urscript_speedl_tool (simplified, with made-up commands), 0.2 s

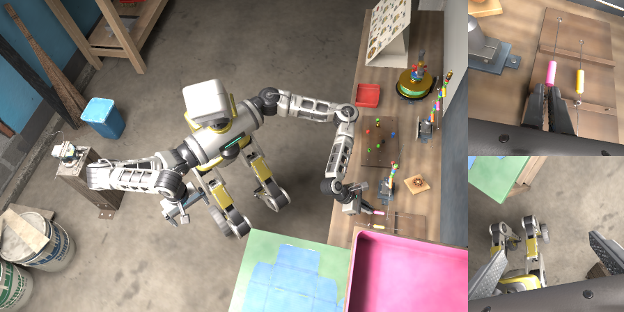R -339 1034 452, 0 100 0, -83 0 -56, 110. L 269 1340 541, 68 71 -18, -25 0 -97, 8. Base. Camera 1388, -16 84 52, 98 19 0

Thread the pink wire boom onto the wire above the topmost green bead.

right: speedl(in_tool([0.000, 0.000, 0.000, 0.00, 0.00, 0.00]), a=5)
right: rq_move(0)
left: speedl(in_tool([-0.045, -0.014, -0.169, -0.35, -0.09, 0.37]), a=5)
left: rq_move(242)
set_base([0.000, 0.000, 0.00])
